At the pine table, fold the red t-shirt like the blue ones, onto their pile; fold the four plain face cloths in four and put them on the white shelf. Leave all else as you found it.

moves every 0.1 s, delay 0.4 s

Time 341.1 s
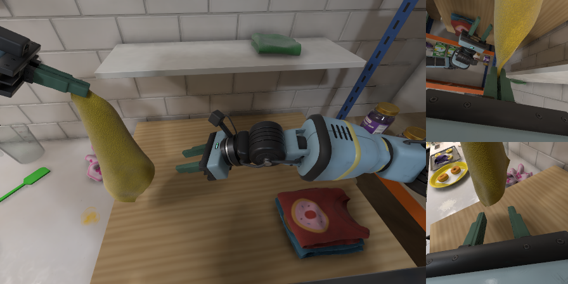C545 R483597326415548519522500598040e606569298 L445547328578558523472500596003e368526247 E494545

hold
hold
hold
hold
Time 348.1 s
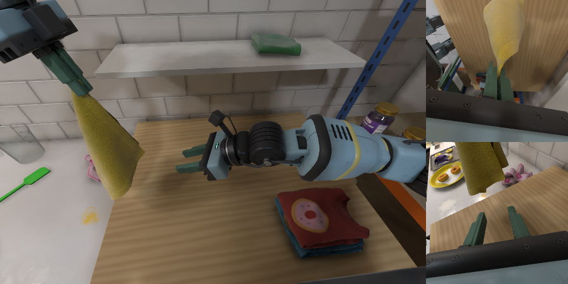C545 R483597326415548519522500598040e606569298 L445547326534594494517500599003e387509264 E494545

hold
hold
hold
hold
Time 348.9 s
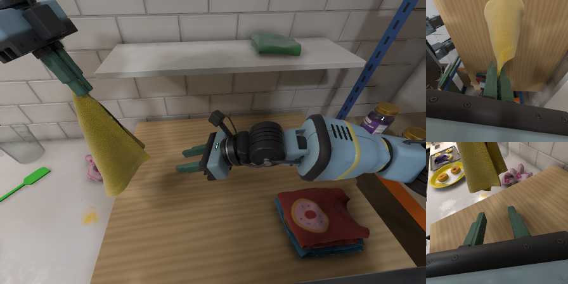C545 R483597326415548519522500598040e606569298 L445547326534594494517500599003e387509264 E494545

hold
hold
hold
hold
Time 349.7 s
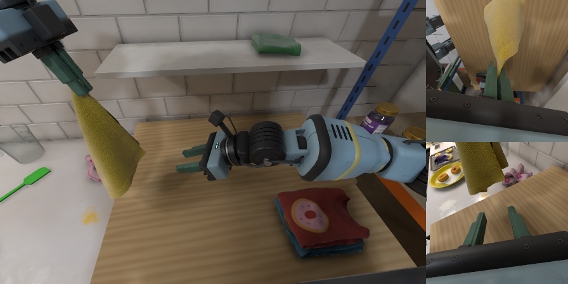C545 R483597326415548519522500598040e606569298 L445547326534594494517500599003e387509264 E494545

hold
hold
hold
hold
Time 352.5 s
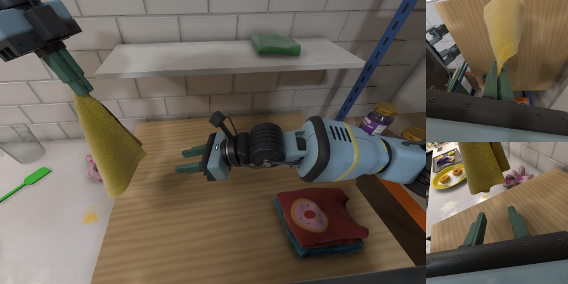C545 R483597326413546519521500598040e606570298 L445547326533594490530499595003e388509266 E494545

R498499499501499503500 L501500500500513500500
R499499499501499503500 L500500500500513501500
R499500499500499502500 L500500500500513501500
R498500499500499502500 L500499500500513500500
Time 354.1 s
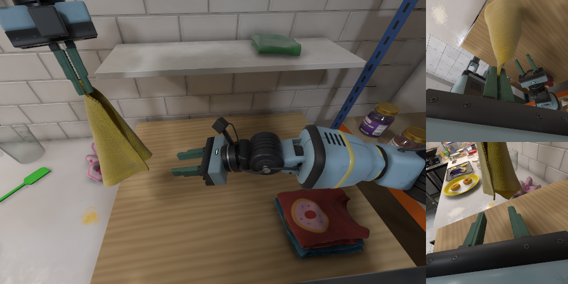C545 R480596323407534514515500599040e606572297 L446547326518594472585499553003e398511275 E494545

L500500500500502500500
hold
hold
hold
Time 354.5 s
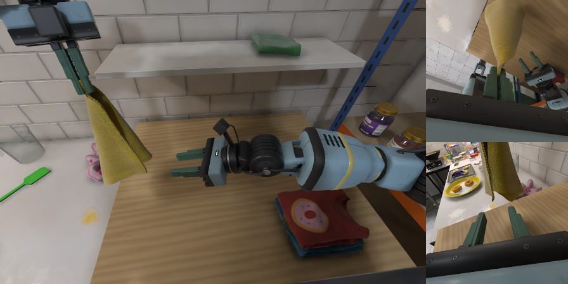C545 R480596323406532514515500599040e606573297 L445547326514595471590500543003e400512277 E494545

hold
hold
hold
R495501496498502500497
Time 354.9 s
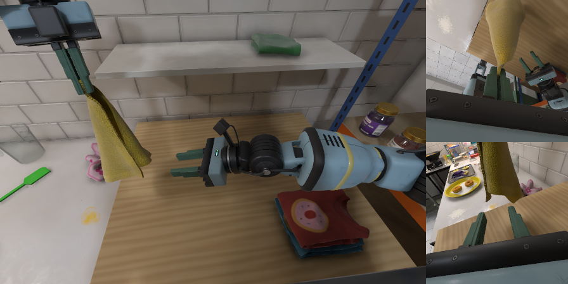C545 R480596323406531514515500599040e606573297 L445547326514595471591500542003e400512277 E494545

R490502495496505500500e491521497
R486502495495508501497e487531494
R485502494495510501493e483537490
R484503493494511501500
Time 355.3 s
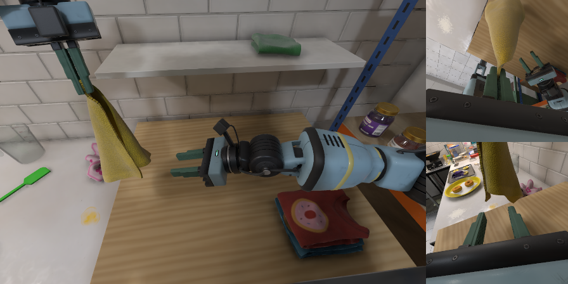C545 R480596323406531514515500599040e606573297 L445547326514595471591500542003e400512277 E494545

R484503493494511502497
R484504493494510502500
R485503494495510501497
R486502494495509501500
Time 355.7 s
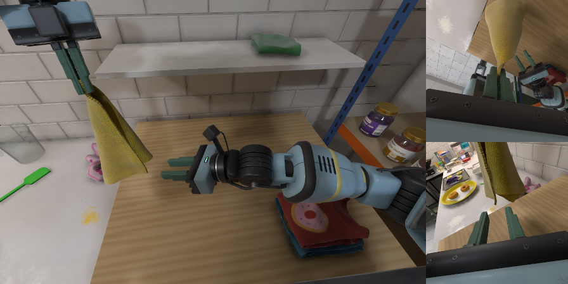C545 R475597320408532522525507597030e601585294 L445547326514595471591500542003e400512277 E494545

R489502495496507501500
R494502497498504501500
hold
R500500500
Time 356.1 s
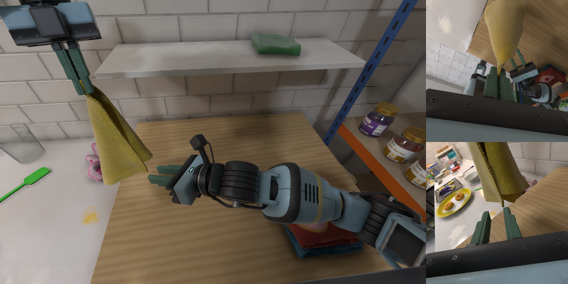C545 R468599318411533533539516591024e590600289 L445547326514595471591500542003e400512277 E494545

hold
hold
hold
R499500500501497499500
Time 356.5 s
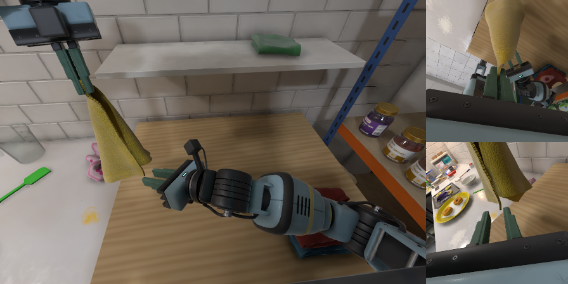C545 R465600316413533538545520587024e585605286 L445547326514595471591500542003e400512277 E494545

R499500501501494499500
R499501501502493499500
R499501501502492499500
R498501501502491499500
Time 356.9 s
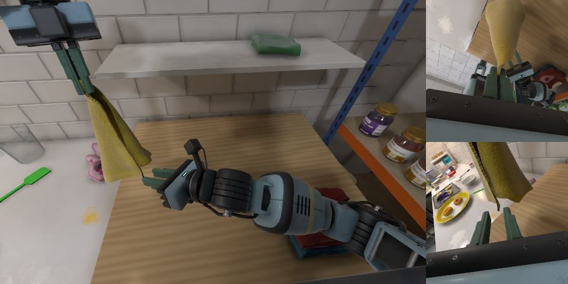C545 R464600316413533537545520587024e585605286 L445547326514595471591500542003e400512277 E494545

R497501502503490499500
R497502502503489498500e505472518
R497502502502490498503
R495502503502493499500
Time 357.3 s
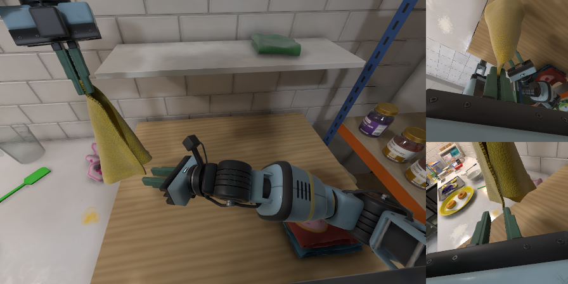C545 R464600317410533528535516592024e587600290 L445547326514595471591500542003e400512277 E494545

R493503503501495500500
R490504502
R487505502
R486505502e487500503
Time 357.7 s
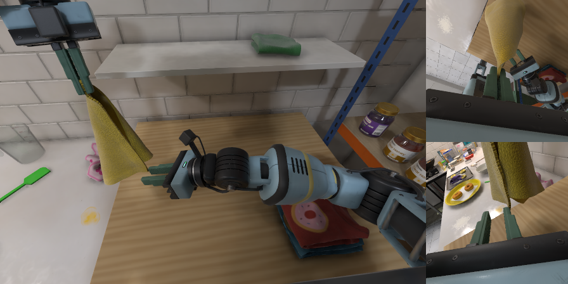C545 R463600317408534517522513597024e589589297 L445547326514595471591500542003e400512277 E494545

R487504502
R493502502501500500500
R498502500
hold
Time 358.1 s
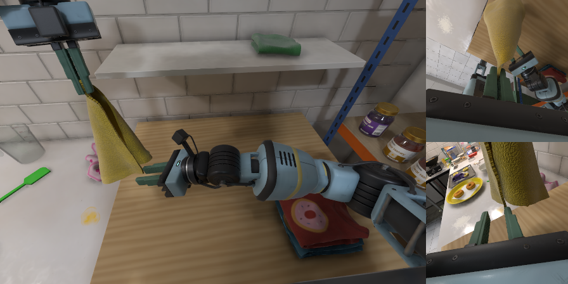C545 R458602319407534513518512598027e586587299 L445547326514595471591500542003e400512277 E494545

hold
hold
hold
R500500500500500500473
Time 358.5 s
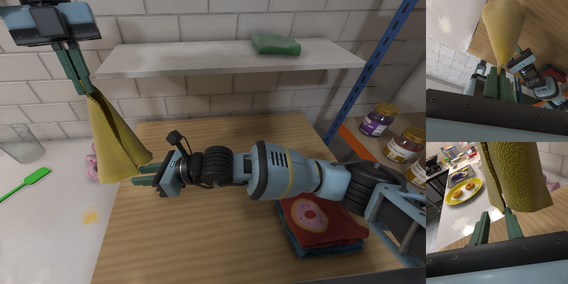C545 R455603319407534513518511598027e582587300 L445547326514595471591500542003e400512277 E494545

hold
hold
hold
hold
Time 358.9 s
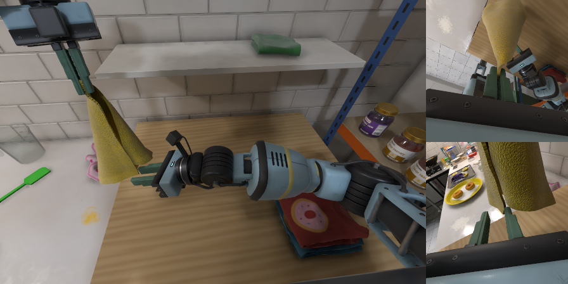C545 R455603319407534513518511598027e582587300 L445547326514595471591500542003e400512277 E494545

hold
hold
hold
hold
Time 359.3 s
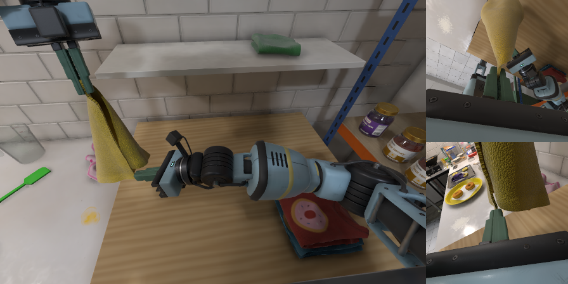C545 R455603319407534513518511598000e582587300 L445547326514595471591500542003e400512277 E494545

R506498500500500500510
R512496500500500500516
R515496501
R514497502500500500511
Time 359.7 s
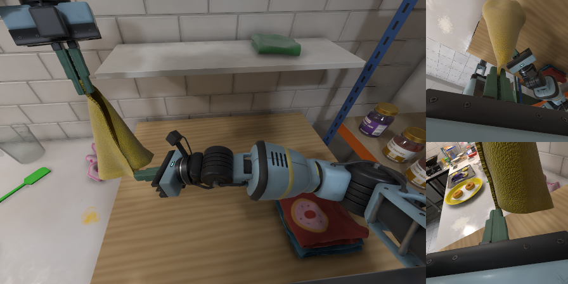C545 R455603319407534513518511598000e582587300 L445547326514595471591500542003e400512277 E494545

R510499503
R507500503
hold
R501500500
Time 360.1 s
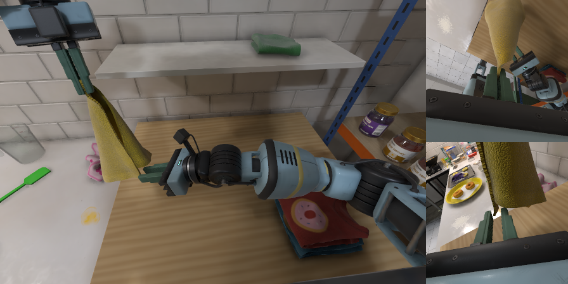C545 R459602320407534513518511598016e586586300 L445547326514595471591500542003e400512277 E494545

hold
hold
hold
hold
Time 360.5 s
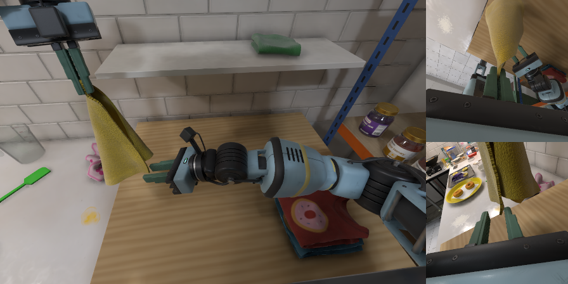C545 R462602320407534513518511598027e589584299 L445547326514595471591500542003e400512277 E494545

hold
hold
hold
hold
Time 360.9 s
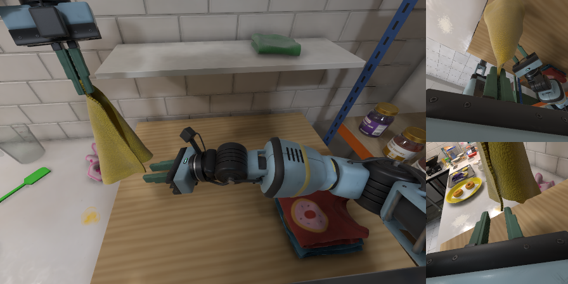C545 R462602320407534513518511598027e589584299 L445547326514595471591500542003e400512277 E494545

hold
hold
hold
hold
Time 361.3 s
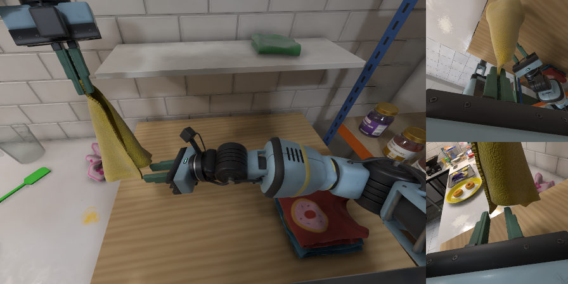C545 R462602320407534513518511598027e589584299 L445547326514595471591500542003e400512277 E494545

hold
hold
hold
hold
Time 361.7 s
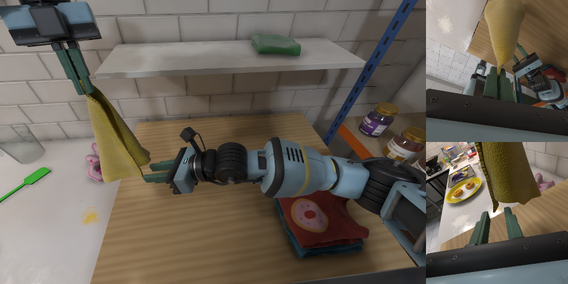C545 R462602320407534513518511598027e589584299 L445547326514595471591500542003e400512277 E494545

hold
hold
hold
hold
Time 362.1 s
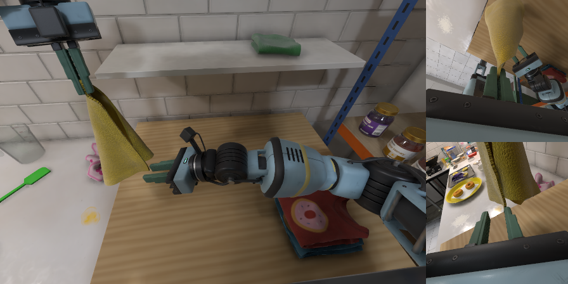C545 R462602320407534513518511598027e589584299 L445547326514595471591500542003e400512277 E494545

hold
hold
hold
hold
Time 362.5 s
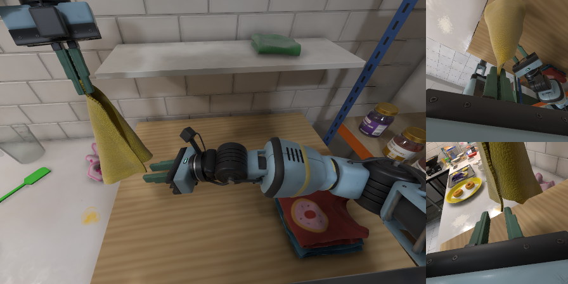C545 R462602320407534513518511598027e589584299 L445547326514595471591500542003e400512277 E494545

hold
hold
hold
hold
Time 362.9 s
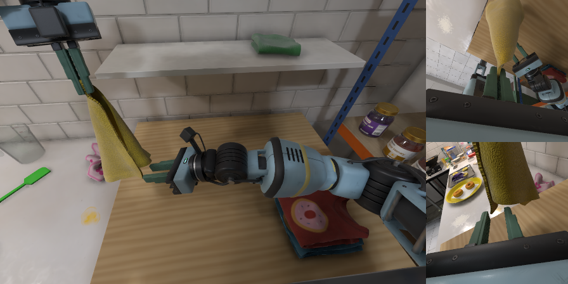C545 R462602320407534513518511598027e589584299 L445547326514595471591500542003e400512277 E494545

hold
hold
hold
hold
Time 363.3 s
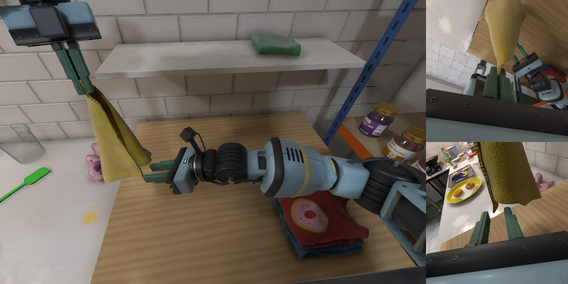C545 R462602320407534513518511598027e589584299 L445547326514595471591500542003e400512277 E494545

hold
hold
hold
hold
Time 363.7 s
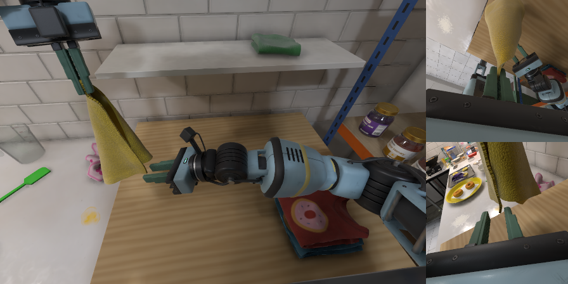C545 R462602320407534513518511598027e589584299 L445547326514595471591500542003e400512277 E494545

hold
hold
hold
hold
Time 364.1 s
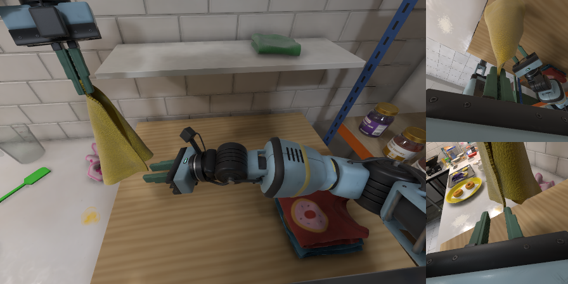C545 R462602320407534513518511598027e589584299 L445547326514595471591500542003e400512277 E494545

hold
hold
hold
hold
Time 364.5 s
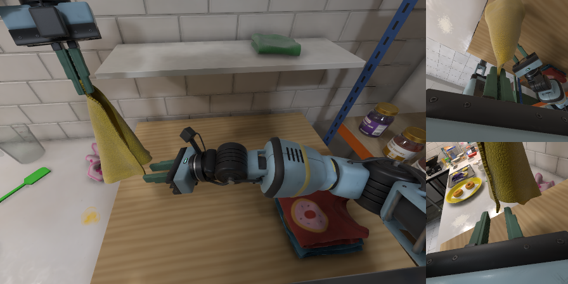C545 R462602320407534513518511598027e589584299 L445547326514595471591500542003e400512277 E494545

R499501497500500500494
R496502495
R492503496
R489504500
R488504502
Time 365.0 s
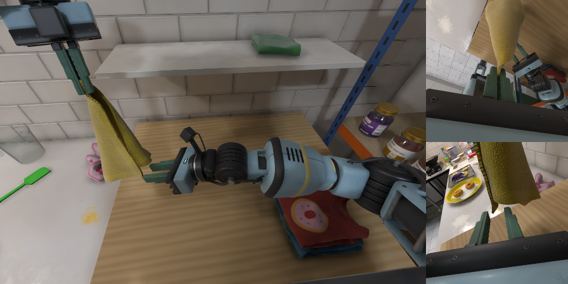C545 R462602320407534513518511598027e589584299 L445547326514595471591500542003e400512277 E494545

R488504502
R490503502
R493502502
R495501501e496497503
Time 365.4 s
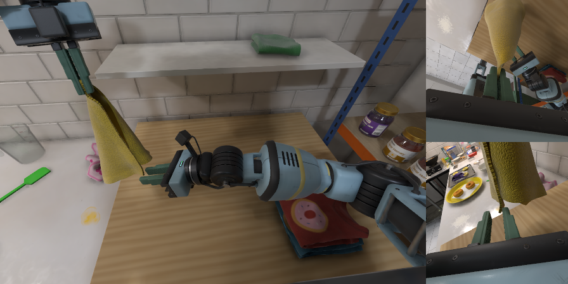C545 R459603319407534513518511598021e586587299 L445547326514595471591500542003e400512277 E494545

hold
hold
hold
hold
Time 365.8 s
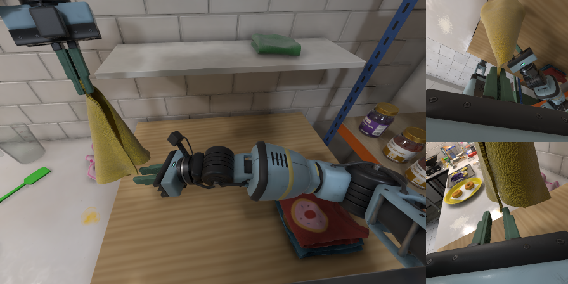C545 R455604320407534513518511598021e582588300 L445547326514595471591500542003e400512277 E494545

hold
hold
hold
hold
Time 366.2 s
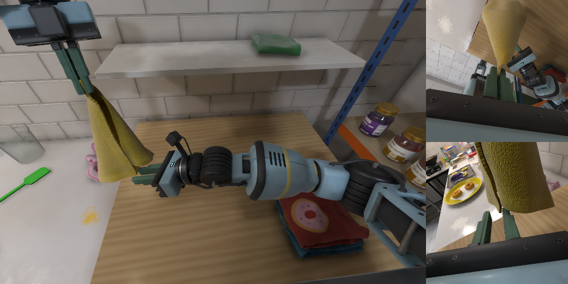C545 R455604320407534513518511598021e582587300 L445547326514595471591500542003e400512277 E494545

hold
hold
hold
hold
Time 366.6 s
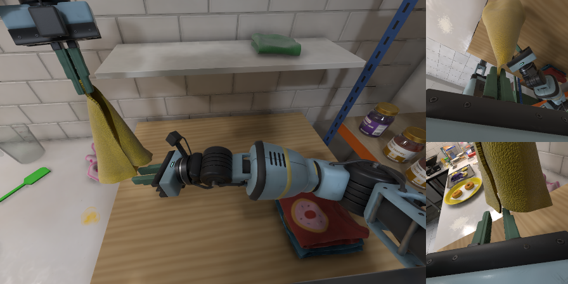C545 R455604320407534513518511598021e582587300 L445547326514595471591500542003e400512277 E494545

hold
hold
hold
hold
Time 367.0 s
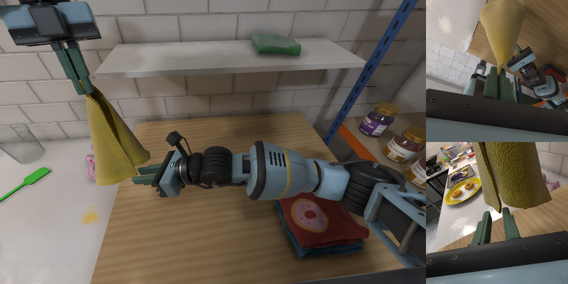C545 R455604320407534513518511598021e582587300 L445547326514595471591500542003e400512277 E494545

hold
hold
hold
hold
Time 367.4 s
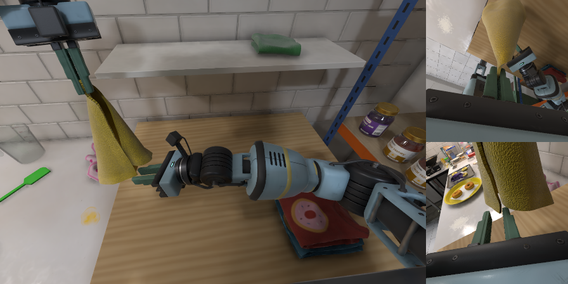C545 R455604320407534513518511598021e582587300 L445547326514595471591500542003e400512277 E494545

hold
hold
hold
hold
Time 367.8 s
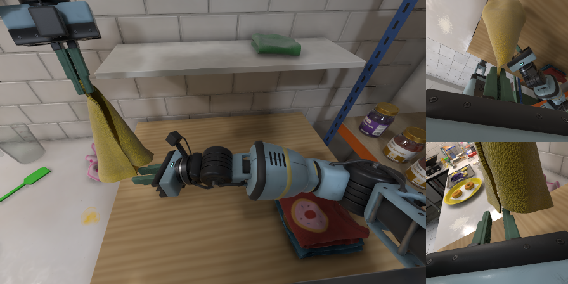C545 R455604320407534513518511598021e582587300 L445547326514595471591500542003e400512277 E494545

hold
hold
R501501500
R502503500
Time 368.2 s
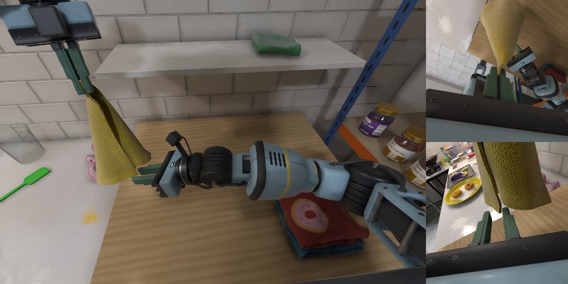C545 R455604320407534513518511598021e582587300 L445547326514595471591500542003e400512277 E494545

R502504500
R501504500
hold
hold
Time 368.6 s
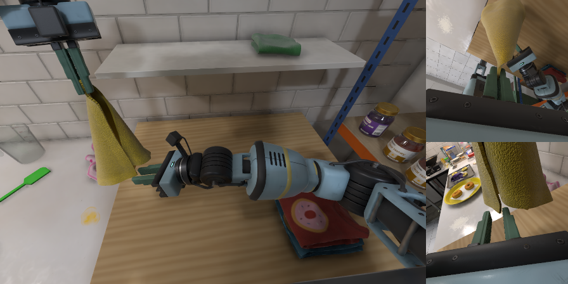C545 R455604320407534513518511598021e582587300 L445547326514595471591500542003e400512277 E494545

hold
hold
hold
hold
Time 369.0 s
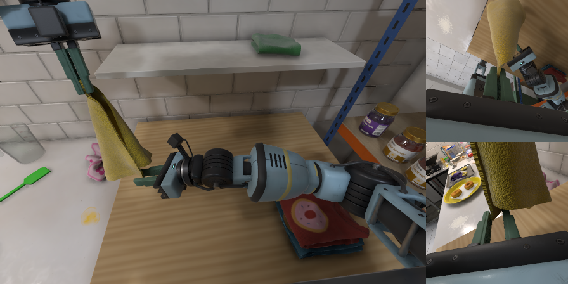C545 R455606320407534513518511598021e582587300 L445547326514595471591500542003e400512277 E494545

hold
hold
hold
hold
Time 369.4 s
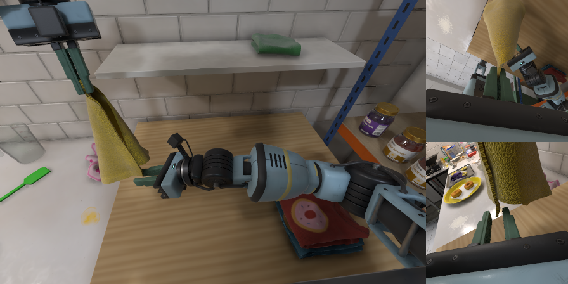C545 R455606320407534513518511598021e582587300 L445547326514595471591500542003e400512277 E494545

hold
hold
hold
hold
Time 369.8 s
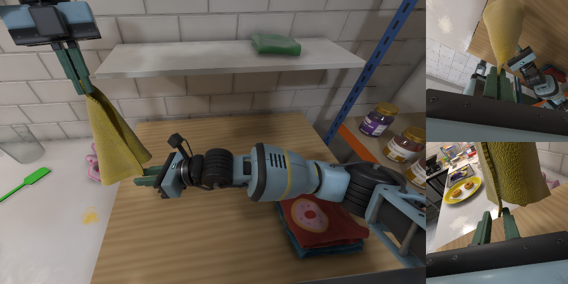C545 R455606320407534513518511598021e582587300 L445547326514595471591500542003e400512277 E494545

hold
hold
hold
hold
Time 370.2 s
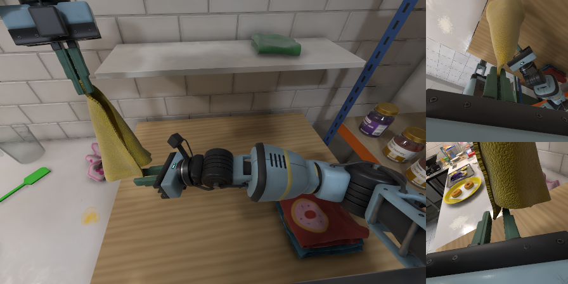C545 R455606320407534513518511598021e582587300 L445547326514595471591500542003e400512277 E494545

hold
hold
hold
hold
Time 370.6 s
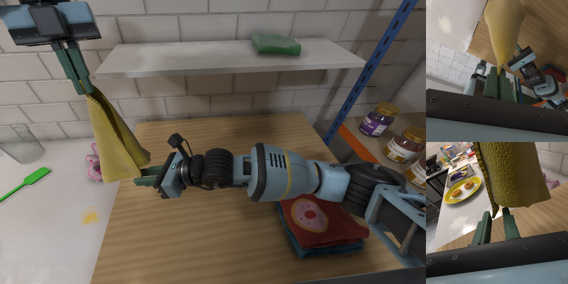C545 R455606320407534513518511598021e582587300 L445547326514595471591500542003e400512277 E494545

hold
hold
hold
hold
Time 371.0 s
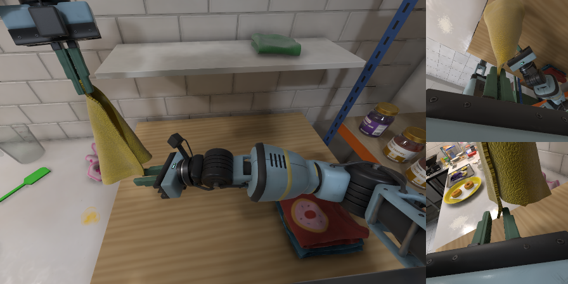C545 R455606320407534513518511598021e582587300 L445547326514595471591500542003e400512277 E494545

hold
hold
hold
hold
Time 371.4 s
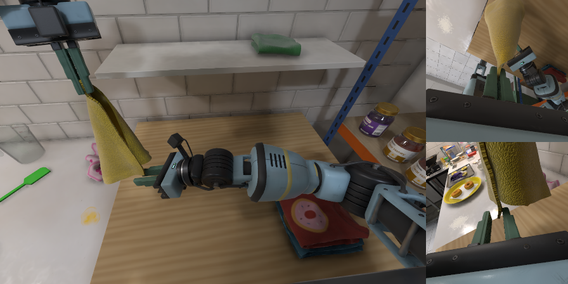C545 R455606320407534513518511598021e582587300 L445547326514595471591500542003e400512277 E494545

hold
hold
hold
hold
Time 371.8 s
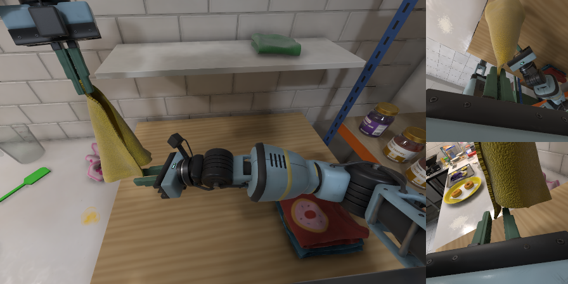C545 R455606320407534513518511598021e582587300 L445547326514595471591500542003e400512277 E494545

hold
hold
hold
hold
